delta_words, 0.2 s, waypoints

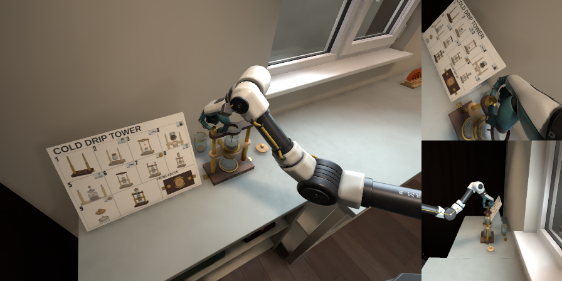R 17 419 482, 2 100 0, -84 1 55, 9, tips 14 31 107, 21 65 109, 6 45 70, -10 42 62, -22 41 56. Base. Camera 662, 1 69 72, 100 -1 0

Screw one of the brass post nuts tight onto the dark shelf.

R left 2 down 2 tipaway 0 close 9t506506496i498491496m500500500r500500500l501500499 B500500500
